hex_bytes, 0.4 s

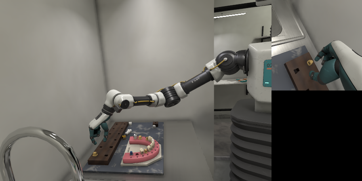R -211 377 729, -1 100 2, -92 0 -40, 18, tips 15 24 124, 15 69 125, 6 44 74, -10 40 66, -22 39 59. Base. Camera 486, -2 19 98, 100 9 0

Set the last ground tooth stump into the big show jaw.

7A993A85E82082FB9DD10800800800800800800800800800800800800800800800800800800
